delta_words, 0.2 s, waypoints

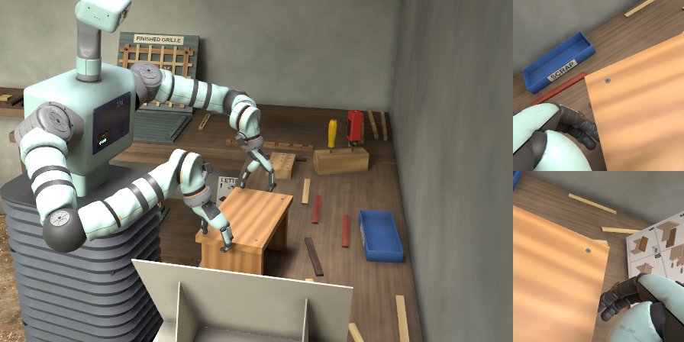R -86 731 1225, -9 93 35, 76 29 -58, 54, tips 13 6 105, 18 73 105, 3 73 105. L 8 730 1498, -35 91 -22, -93 -36 0, 55, tips 13 -5 105, 18 -72 105, 3 -73 105. Base. Camera 893, 1 41 91, 100 -2 0

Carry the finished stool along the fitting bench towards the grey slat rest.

R right 1 up 1 away 10 tipaway 1 ccw 2 close 15t500500500i508487500m501500500 L left 6 up 2 near 7 tipnear 1 cw 2 close 15t500500500i507514499m500500500 B501495500
